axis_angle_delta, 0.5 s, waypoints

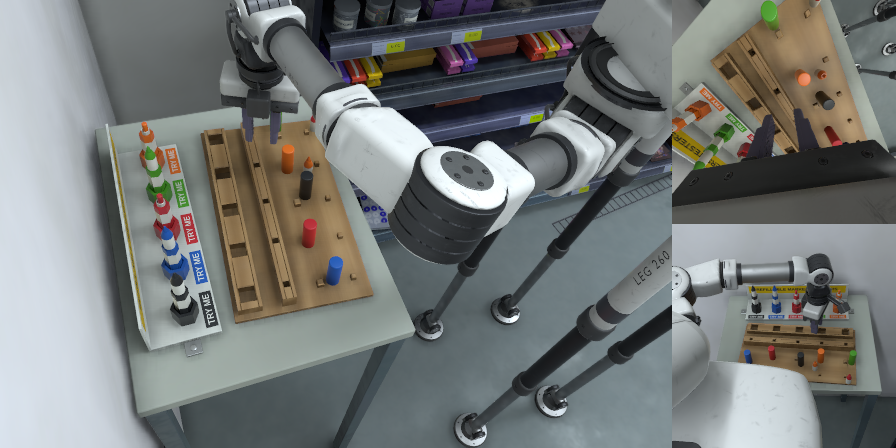R 661 -206 129, 0 0 -100, -94 33 0, 28. Base. Camera 787 392 776, -25 -52 -82, -95 28 11

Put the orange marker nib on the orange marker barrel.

position: -7.5 0.0 -3.6; rotation: 0.00 0.00 1.00 33.4
